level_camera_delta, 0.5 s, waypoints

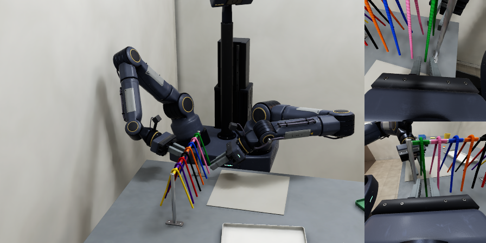R -15 799 1610, 86 27 -44, -43 -8 -90, 21. L 90 834 1582, -82 57 0, 5 7 100, 21. Camera 896, -1 38 92, 100 3 0

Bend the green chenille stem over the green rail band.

R443461542499499536540 L568447507482505474540
